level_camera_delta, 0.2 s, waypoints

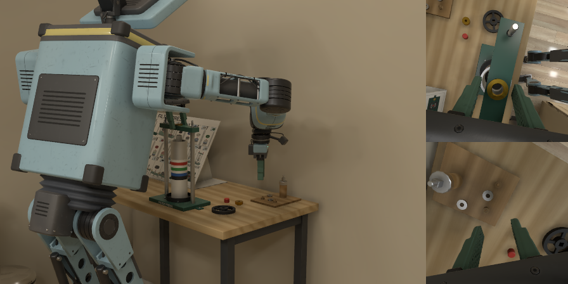R 175 466 2058, 1 100 0, -15 0 -99, 42. L -124 283 2062, 20 96 -22, -73 0 -68, 46. Base. Camera 570, 0 16 99, 100 0 0

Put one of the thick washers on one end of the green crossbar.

R521512503501542501500 L484465500500489501499 B500500500
